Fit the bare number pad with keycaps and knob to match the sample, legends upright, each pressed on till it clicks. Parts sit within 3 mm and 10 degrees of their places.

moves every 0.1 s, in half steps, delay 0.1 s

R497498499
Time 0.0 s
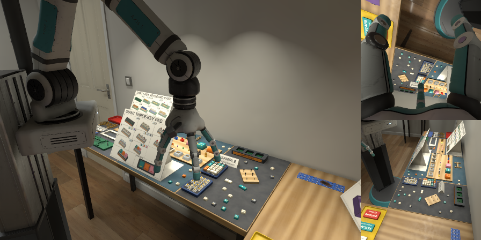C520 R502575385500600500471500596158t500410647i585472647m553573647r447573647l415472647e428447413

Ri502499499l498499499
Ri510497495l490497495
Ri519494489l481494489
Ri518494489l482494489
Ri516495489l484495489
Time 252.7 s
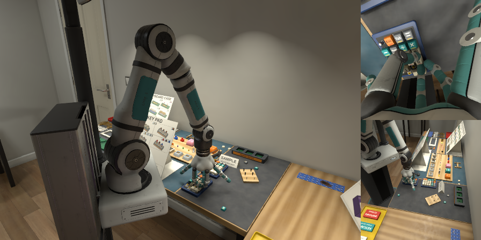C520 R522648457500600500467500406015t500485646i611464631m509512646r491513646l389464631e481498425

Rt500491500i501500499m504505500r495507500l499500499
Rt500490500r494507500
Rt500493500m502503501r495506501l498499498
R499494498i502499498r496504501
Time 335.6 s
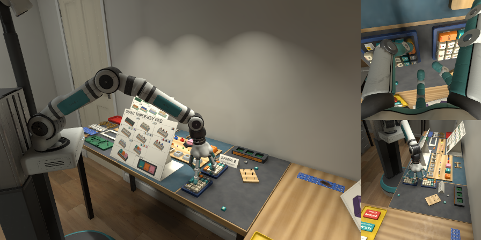C520 R527643476518598497597482485064t500448651i610464632m520528647r480528646l388464630e425533477

R498460488t500516498
R499470485t500525496
Rt500523495
R499496498
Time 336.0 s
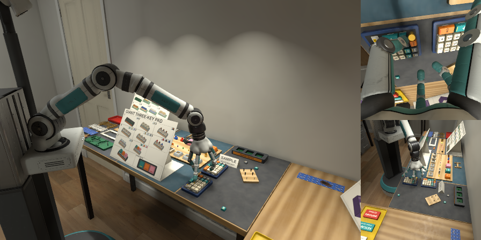C520 R526637474520598497597480485057t500459649i610464632m520528647r480528646l388464630e423530476

hold
Rt500502500
R498498501t500499500m501501500r499501500
R498498505t500499500
R497498520t500499500
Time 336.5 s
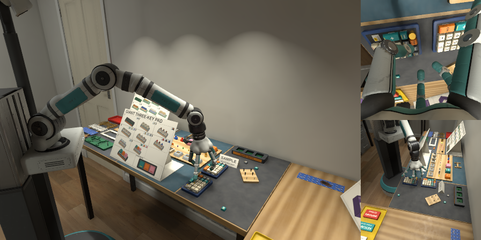C520 R526637474520598497597480486053t500465647i610464632m520528647r480528646l388464630e423530476

R495500539
R492500563500500504500
R490498589502500508500
R489498609501496511500
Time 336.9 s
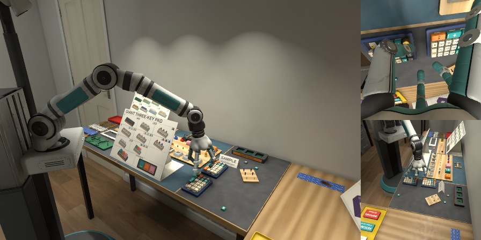C520 R525637485517598497597482486055t500464647i610464632m521529647r479528646l388464630e423531482

R484500621502486512500
R475500624502480512500
R465498622502476512500
R455498621500474513500
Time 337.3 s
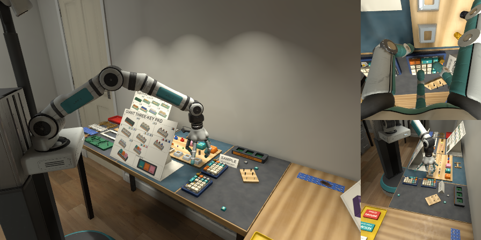C520 R521637512508600499600491496055t500464647i610464632m521529647r479529646l388464630e424534493

R446498616500474513500
R433500609501474511500
R422500602501474506500
R414498595501474502500
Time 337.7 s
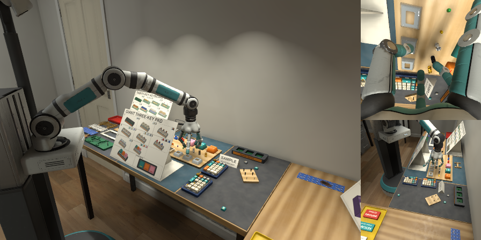C520 R508638537500600500599500516055t500464647i610464632m521529647r479529646l388464630e419533504

R410498590502474499500
R406498588501474502500
R402498585501476502500
R401498583501476502500
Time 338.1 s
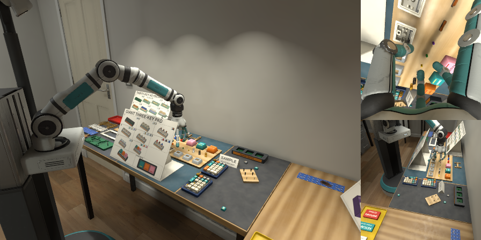C520 R488638557500600499594501535055t500464647i610464632m521529647r479529646l388464630e409525512

R399498580500474500500
R399498578502474499500
R398498576503474501500
R397498574501474502500
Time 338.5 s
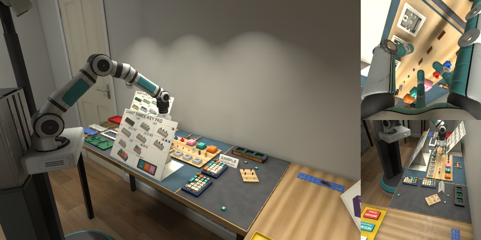C520 R466638575500600500585500552055t500464647i610464632m521529647r479529646l388464630e398520519

R394498574501476502500
R390500571501476502500
R387500564500478500500
R388504545500484500500
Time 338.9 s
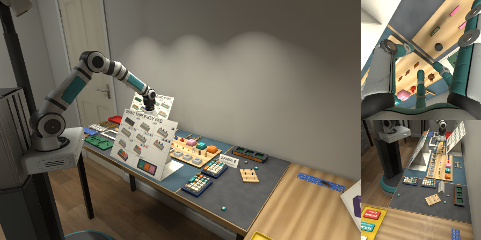C520 R442638591500600500574500568055t500464647i610464632m521529647r479529646l388464630e388518526

R391510521501492502500
R411516494
R440522471
R466530466
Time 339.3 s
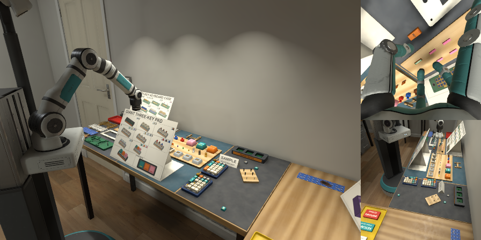C520 R421641594500600500570500571055t500464647i610464632m521529647r479529646l388464630e380514526

R483536475
R492530489
hold
hold
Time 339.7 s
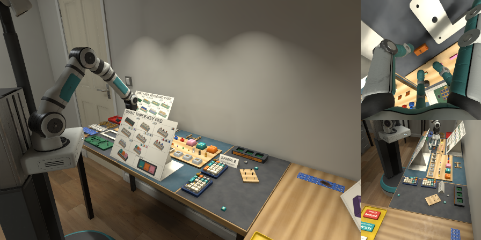C520 R418648590499600500570501571055t500464647i610464632m521529647r479529646l388464630e380515527

R499496498
hold
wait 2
R501498497
hold
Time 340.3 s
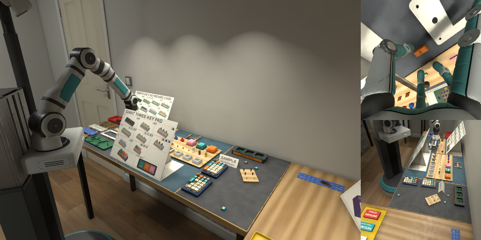C520 R418648590499600500570501571055t500464647i610464632m521529647r479529646l388464630e380515527

hold
hold
R492510497t500504500i503499497m498497500r502498500l499499499
R485524497t500507500m496494500r504495500
R489528497t500510500m494491500r506492500
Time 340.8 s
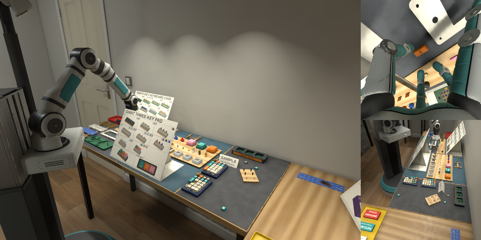C520 R417650590499600500570501571052t500466647i610464632m520528647r480528646l388464630e380516528

R496522497t500511500m493490500r507491500
R499516498t500511500m493490500r507490500
R499508498502500499500t500512500m492490500r507490500
Rt500507500m498497499r504494500
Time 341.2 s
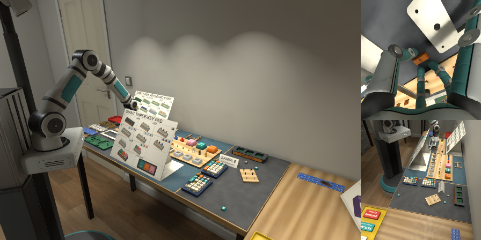C520 R416655590499600500570500571027t500479647i610464632m513517647r487518647l387463629e381517530

Rt500502499i502499498m498498499r501499499l501501501
Rt500502499m498497499r501499499
Rl501501501
Rt500501500i503499497m500499500l499500499
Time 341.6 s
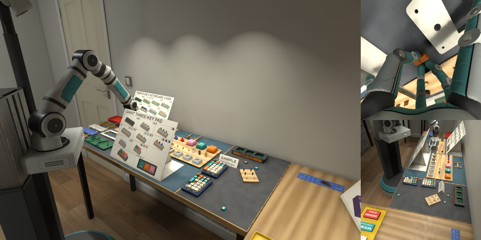C520 R416655590500600500570500571017t500484646i610464632m509513647r490514646l388464630e381517530

Rt500501500m500499500r502497500
Rt500499500
Rr501498500
R499496498t500501500r499501500l501500501
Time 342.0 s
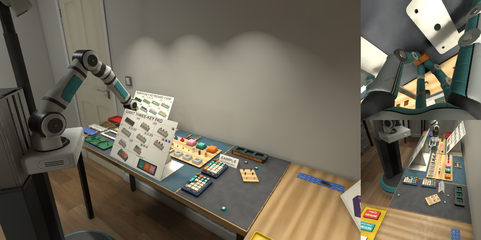C520 R416655590500600500570500571015t500484646i610464632m509512647r491512646l387464629e381517530

R499494498i502500498m499499500r499501500l502500502
R499492498i501500499
R499486498m499499499
R498476496
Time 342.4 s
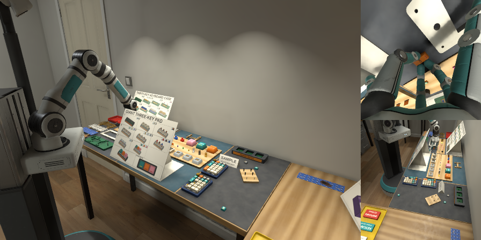C520 R416654590500600500570500571015t500485647i609465633m509512647r490513647l389464631e381517529

R498464496t500502499
R499460498r501499500
R499472498
hold
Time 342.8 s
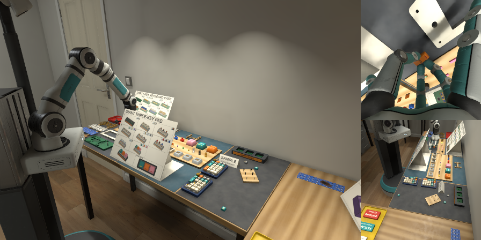C520 R416647590500600500570500571014t500485646i608465633m509512646r491513647l389464631e379513526

hold
hold
R503482501
R506468508
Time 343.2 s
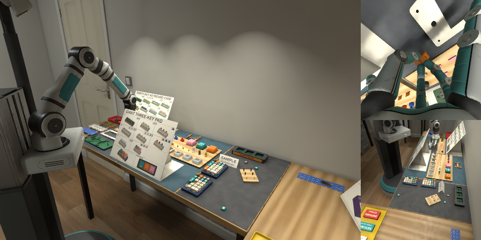C520 R416645591500600500570500571014t500486646i608465633m509512646r491513647l389464631e379513526

R517464520
R531470533m500499500
R557478545
R580486546500498500500
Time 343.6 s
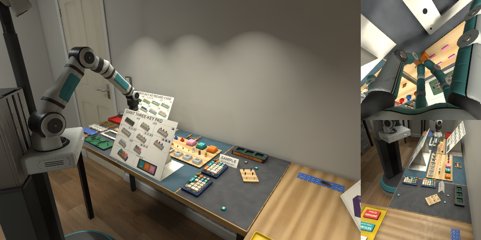C520 R424639598500600500570500571014t500486646i608465633m509512647r491513647l389464631e381516527

R601492512500490500500
R613494475500482500500
R614494447502472499500
R610496434501464497500
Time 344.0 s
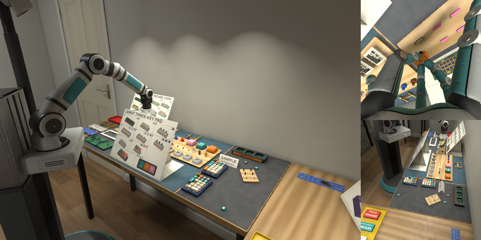C520 R448638595499600500560501580014t500486646i608465633m509512647r491513647l389464631e393522528

R605498425501462497500
R601498422500462500500
R601498420500462500500
R600500419499460498500
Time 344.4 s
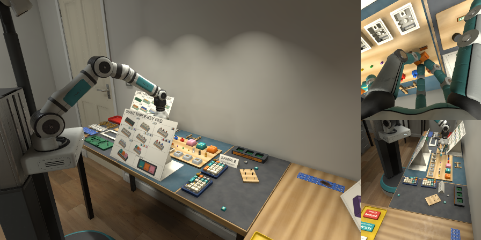C520 R471638579499600500535500594014t500486646i608465633m509512647r491513647l389464631e403526521

R599498417501460497500
R598498415501462497500
R595498414499462498500
R593498411499462498500
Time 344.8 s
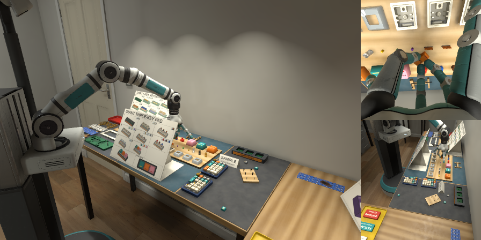C520 R493638561500600500505500600014t500486646i608465633m509512647r491513647l389464631e414532514

R590498408500462500500
R586498405500462500500
R581498401499462498500
R574498396501462497500
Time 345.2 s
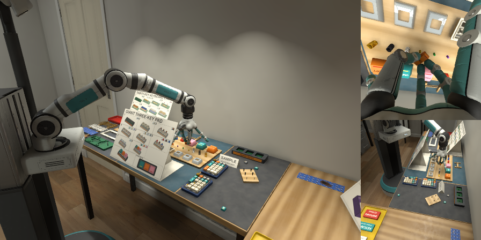C520 R512638541499600500477500597014t500486646i608465633m509512647r491513647l389464631e423540505

R556498387502462499500m499498499
R538498379499462498500
R515498373499460498500
R493496370499460498500t500501500
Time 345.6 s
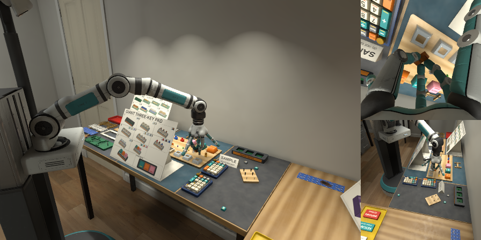C520 R521638515500600500449500586014t500486646i608465633m509512647r491513647l389464631e428541493

R476496373500462500500
R464498375500464500500
R456500376500468500500
R453500380500476500500m500499500
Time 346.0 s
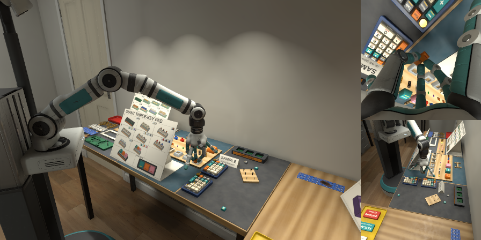C520 R515638487500600501428499569014t500485647i608465633m509511646r491513647l389464631e423531481

R455504388500486500500
R458510398
R465516421r500500499
R475522443
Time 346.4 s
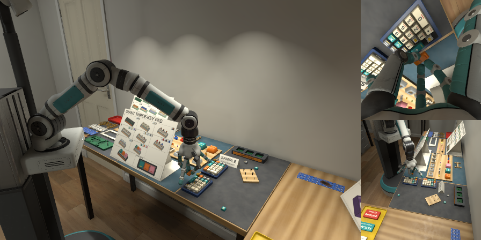C520 R506641465500600501424499565014t500485647i608465633m509512647r491513647l389464631e419525471

R485526467
R493526483m499499499
R495516496r500499500
R497504499
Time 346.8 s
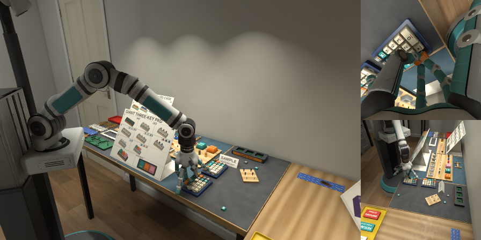C520 R504646461500600501424499565014t500485647i608465633m509512647r491513646l389464631e420527469

R497498499
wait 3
R498498501
Rt500502499
R498498501
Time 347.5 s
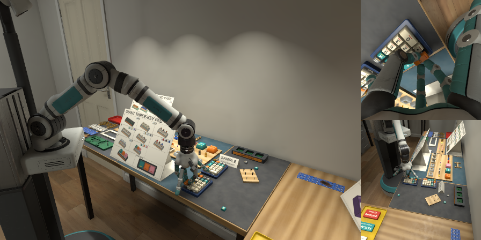C520 R504646461500600501424499565014t500485647i608465633m508512646r491513646l389464631e420527469

R498498501
Rm500499500
Rt500501499
R498500501499502498500
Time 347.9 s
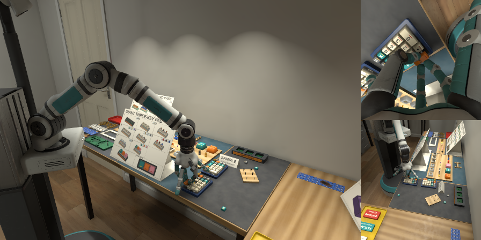C520 R504646461500600501424499565014t500486647i608465633m509512647r491513646l389464631e420527469

R498502501
R498504501498502501500
R497510499
R497508499
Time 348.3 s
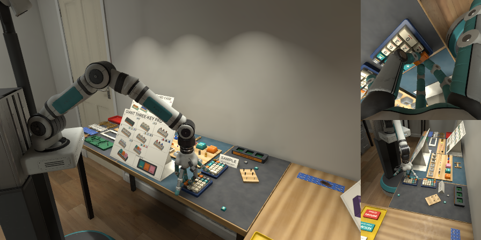C520 R504648461500600500425500566014t500486646i608465633m509512647r491513646l389464631e421527469

R497502499
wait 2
Ri501500499
Rt500501500i501500500m499500500r501500500
Rt500499500m500501500r500501500
Rm501501500r499501500
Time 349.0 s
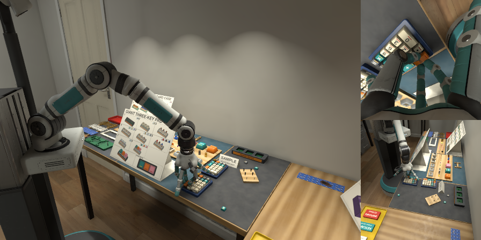C520 R504648461500600500425500566014t500486646i608465634m509512647r491513646l389464631e421528469

Rt500498500i500499500
Rt500497500i501500500m502501500r498501500
Rt500493500m503504500r497504500
Rt500491501i502500498m504505500r497504500l499500499
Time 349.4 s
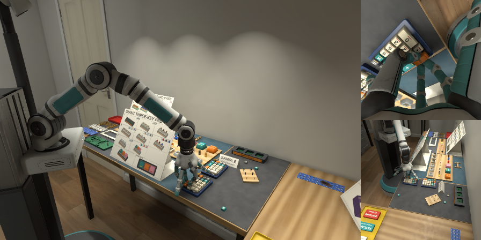C520 R504648461500600500425500566017t500484646i609465633m510513647r490514646l389464631e421528469

Rt500491501i503499497l498500498
Rt500493501
R500494500l497499497
R500484500
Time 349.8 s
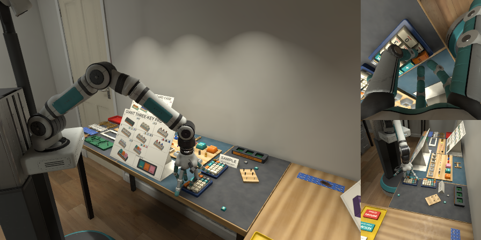C520 R504648461500600500425500566030t500475646i608465634m513518647r487518646l390465632e421528469

R497482499
R497490499t500502500
Rt500504500
hold
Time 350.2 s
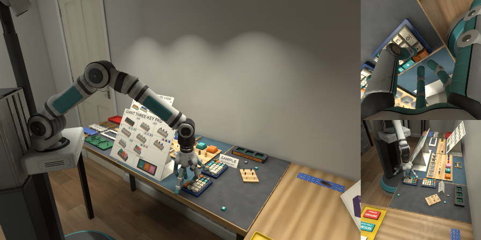C520 R504646461500600500425500566031t500475647i608465634m513518647r487518646l389464631e420527469

hold
R492492506507500505500t500497500m502504499r497504500
R484488513513500511500t500492500m504506499r495506500
R477490517516500517500t500489500m506509500r493509500
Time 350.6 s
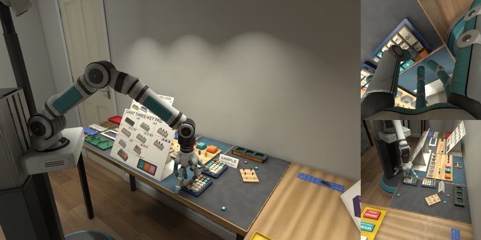C520 R503645462497600503425496566032t500476647i608465633m514519647r486519646l389464631e420527469

R474494520516500518500
R481500515512500514500
R490506507506502508500m502502500
R495512503
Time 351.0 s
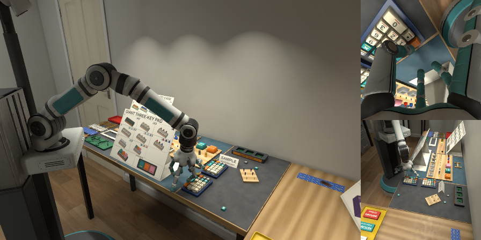C520 R499645466486598512426481565051t500466647i608465633m519527647r480527646l389464631e422529468

R497514499
R498514496
R500518496
R499524494
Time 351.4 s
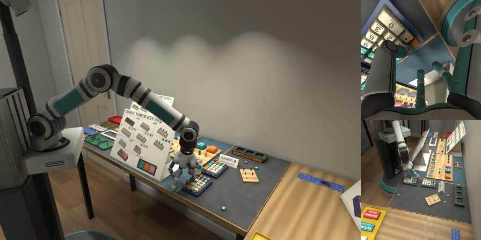C520 R499647466486598513427481565050t500469645i608465633m520527647r480527646l389464631e423531467

R499528494t500495502
R495530496t500492504
R493534499t500488506
R489538501t500484508
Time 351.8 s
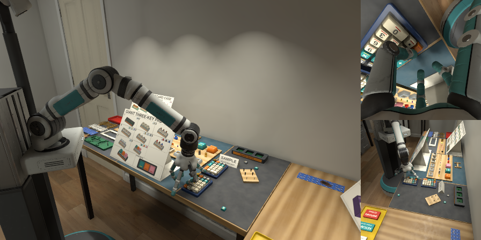C520 R501649464487598512427482566045t500477641i608465633m520527647r480527646l389464631e424532467

R488542502t500480509
R486542503t500476510
Rt500473512i504498496
R485526506t500469512
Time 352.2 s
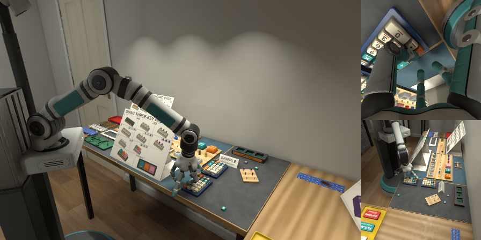C520 R501650464489599511426484566043t500480639i608465633m520527647r480527646l389464631e424533467

R484510508t500466513
R483498511t500465511i504499496
R485490510t500467509
R491480505t500471506
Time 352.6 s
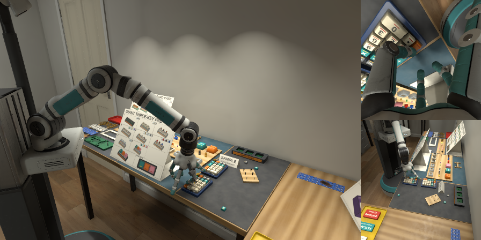C520 R499647466487598512427482566051t500467647i610464632m520527647r480527646l389464631e422530468

R498470501t500478503
R505464504t500491500
R506466511503500501500t500508499
R503478510t500520497
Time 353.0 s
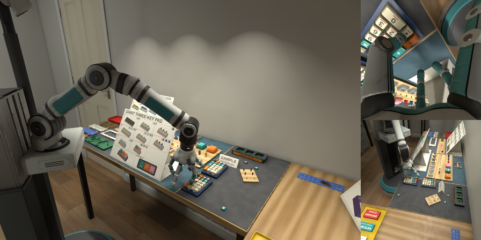C520 R499641467485598513427480565067t500443651i610464632m520527647r480527646l389464630e421528468

Rt500521496
R498498501
Rt500507498
hold
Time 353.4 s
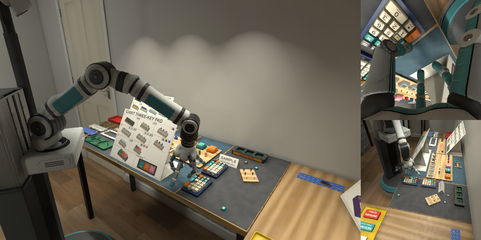C520 R500639468485598514427480565053t500464647i610464632m520527647r480527646l388464630e420527469

Rt500505501i493503506m499499502r502499502l509504507
Rt500527499i469512520m499500506r503498506l534514522
Rt500546492i442522525m495495507r506496508l559524526
Rt500552483i426528517m494494506r504498507l572529517
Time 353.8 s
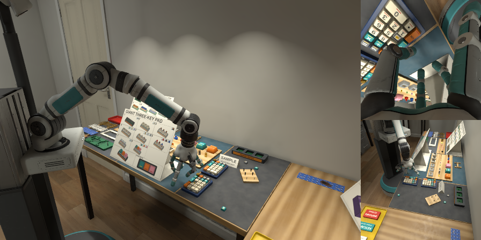C520 R500639468485598514427480565037t500488648i585474649m520528652r482527652l416475650e421527469

Ri444521507r506495503l552521507
Ri468512500r504496500l533513499
Rt500504497i491503499m498496500r504496500l509504499
Rt500497502i495501497m498496496r503496497l506501497
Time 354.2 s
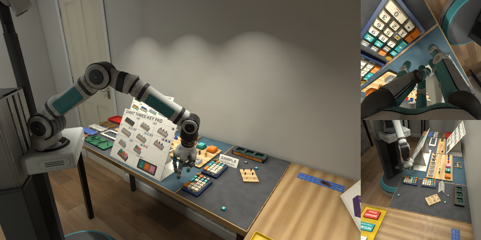C520 R500639468485598514427480565035t500523632i531494657m515522655r487523655l469496656e421527469

Rt500493505i491501486m496494485r503494485l508499486
Rt500484511i489500467m499498467r500496467l512498467
Rt500481512i498497457m502502460r496501459l502495457
Ri506495466m504507470r496506469l494495466
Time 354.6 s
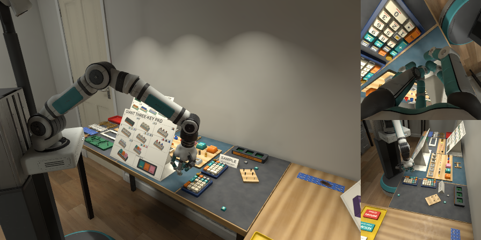C520 R500639468485598514427480565021t500516637i517496627m514515628r486515629l483496627e421527469

Rl492496482
Rt500495503m502504493r498504492
Rt500498501i503499498m502503497r498503497l498499498
Rm501502497r498501497
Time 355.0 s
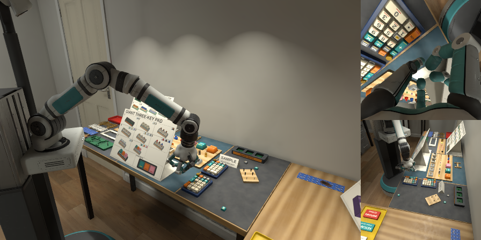C520 R500639468485598514427480565019t500501647i525492609m515521610r485521609l475492609e421527469

R497494499495500496500r499501499
R496486497493500490500
R498468492492500489500
R496450484491498491500
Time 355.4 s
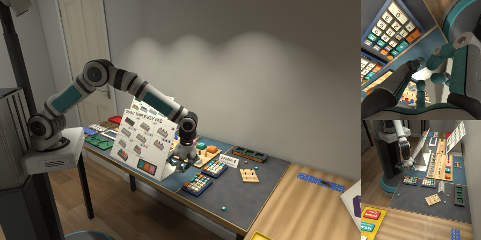C520 R500636467491599509426487566020t500500647i526491609m516522608r484522608l474492609e417523470

R489424479491500491500
R477404483491500491500
R446404505491492491500
R417420532491484491500
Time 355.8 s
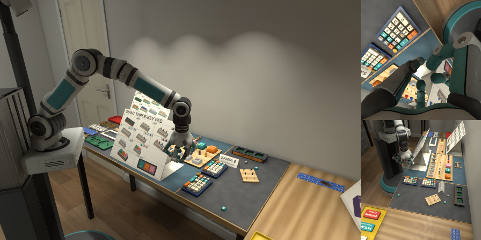C520 R494618465497600502424496565020t500500647i526491609m516522608r484522608l474492609e404511471

R398442556495482494500
R393464567499482498500
R392478574501482502500
R393486576501482502500
